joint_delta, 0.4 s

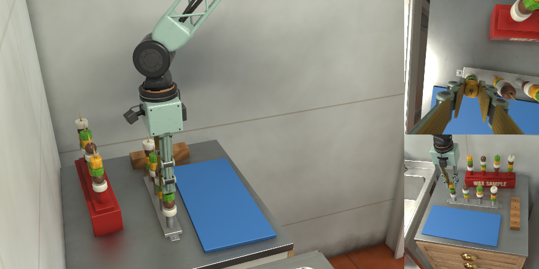R joints -66 44 96 0 41 -24, 358 751 1054, -1 -1 -100, 100 0 -1, 28. Torso joints 255. Camera -581 931 1689, 85 -25 -47, -30 -95 -3

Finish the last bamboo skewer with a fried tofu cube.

R498503504495489505515
